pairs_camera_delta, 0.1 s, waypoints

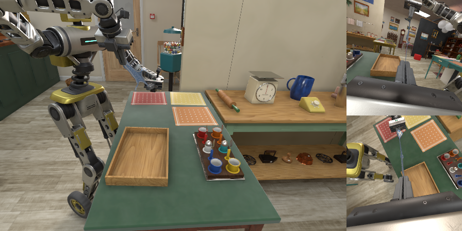R -190 -205 709, 6 54 84, 98 12 -15, 2. L -138 -155 1064, -20 36 -91, -98 -13 16, 2. Base. Camera 543, 4 -89 -46

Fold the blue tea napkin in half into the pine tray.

R: position x=+0 y=-1 z=-3 rotation rx=-0.3 ry=+0.2 rz=+0.0 grip=-2 | L: position x=+1 y=+0 z=+3 rotation rx=+0.1 ry=+0.1 rz=-0.5 grip=-2 | base forward=+0 left=+0 turn_left=+0.0
